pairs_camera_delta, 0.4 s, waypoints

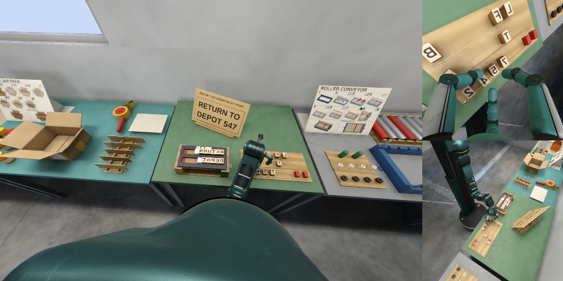R 253 120 714, 54 53 65, 36 56 -75, 40, tips 0 -28 152, 25 14 152, -25 14 152. Base. Camera 1554, 0 -59 -81

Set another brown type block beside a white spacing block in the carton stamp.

position x=+39 y=+23 z=+14 rotation rx=+0.0 ry=+0.4 rz=-0.3 grip=-1 thumb thumb_x=+0 thumb_y=+0 thumb_z=-1 index index_x=+0 index_y=+0 index_z=+0 middle middle_x=+0 middle_y=+0 middle_z=+0 | base forward=+0 left=+0 turn_left=+0.0
